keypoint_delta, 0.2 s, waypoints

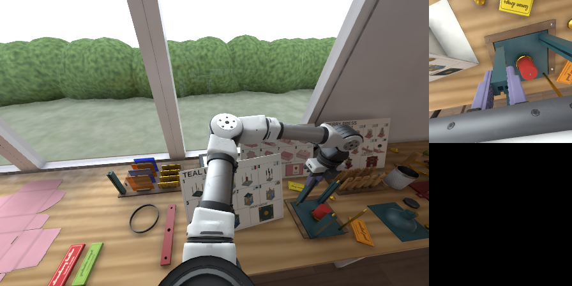R 390 483 345, 0 100 0, 99 0 12, 20. Base. Head -7 39. Camera 674, 0 63 78, 100 0 0

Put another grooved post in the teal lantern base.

R500537501520500502480500498 B500500500 E499500
